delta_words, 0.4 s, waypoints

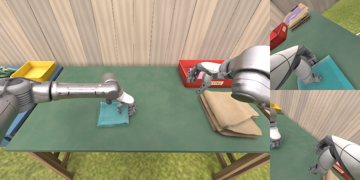R 258 364 418, -13 98 12, -19 -14 97, 48, tips 13 19 134, 25 83 136, 6 83 136, -12 83 131. L -59 613 458, -21 98 -2, -97 -21 -8, 45, tips 14 -21 135, 25 -81 135, 7 -81 135, -12 -82 132. Base. Head 0 43. Camera 645, 0 68 73, 100 0 0

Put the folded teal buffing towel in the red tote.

R left 3 away 1 close 1t500501500i500500500m500499500r500499500 L left 3 tipright 1 open 1t500500500i500500500m500500500 B500500500 E501500
